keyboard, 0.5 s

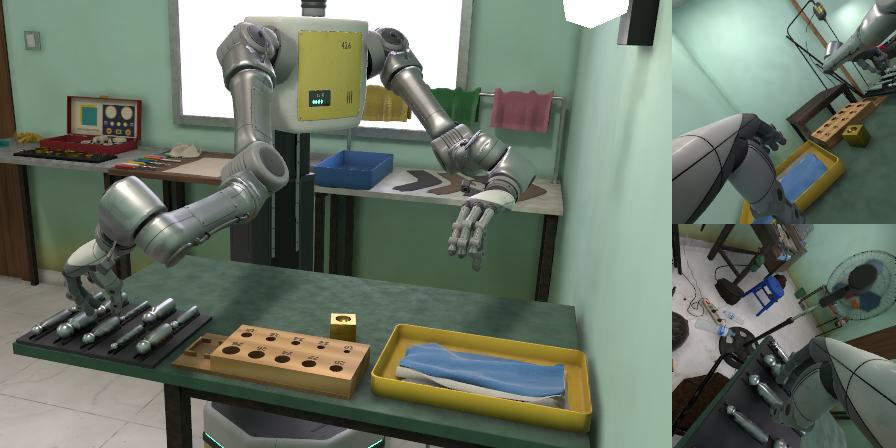R -384 452 1024, 11 94 33, -96 1 29, 29, tips 15 28 134, 25 73 135, 6 73 135, -11 43 71. L 243 375 1110, -25 87 -42, 44 49 75, 93, tips 10 4 133, 25 -106 136, 6 -106 136, -11 -107 132. Base. Camera 1303, 1 28 96, 100 -2 0

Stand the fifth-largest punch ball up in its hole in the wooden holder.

R> a7 f6 w2
